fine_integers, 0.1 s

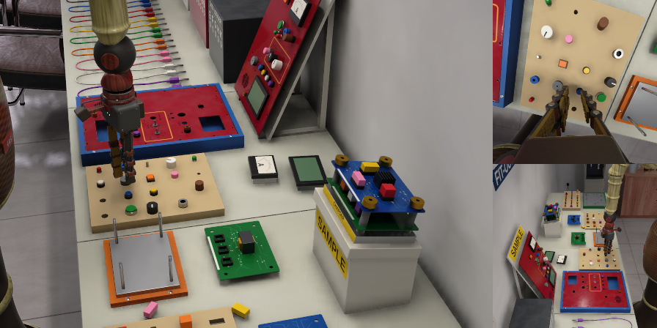R 451 1 900, 0 0 -100, 55 -84 0, 25. Base. Camera 736 -1279 1744, -2 84 -54, 100 3 1
45072,117,89973,-30085,-8994,-19,2490,0,0,0

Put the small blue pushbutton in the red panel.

45282,-1289,88781,-29968,-9368,1,2491,-13,-7,-1
